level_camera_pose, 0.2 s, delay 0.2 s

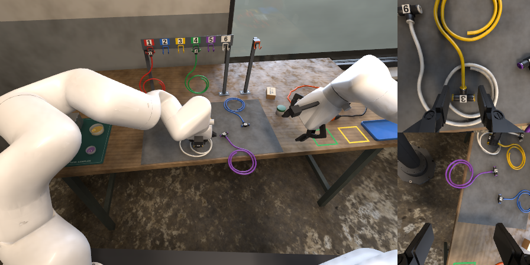R 323 515 507, -42 90 11, -29 -25 92, 89. L -1 663 577, -1 94 34, 100 0 1, 44. Camera 704, 0 73 68, 100 0 0
R581629377458590511471475592089 L500666394499594534600500501044

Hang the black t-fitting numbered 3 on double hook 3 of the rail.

L500669394499594534600500501044
